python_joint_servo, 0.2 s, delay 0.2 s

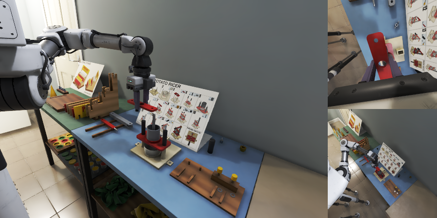R joints -45 107 80 129 -110 -87 -161, 567 -139 224, 0 0 -100, 97 -25 0, 35. Torso joints 644. Base. Camera 66 -458 456, 85 37 -38, 42 -91 6
arm.servo_j([-0.781, 1.866, 1.391, 2.260, -1.914, -1.521, -2.813])
arm.gripper.move(0.035)
torso.move(0.644)
base.move(0.000, 0.000, 0.000)

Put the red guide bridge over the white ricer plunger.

arm.servo_j([-0.595, 1.870, 1.458, 2.194, -1.876, -1.483, -2.931])
arm.gripper.move(0.025)
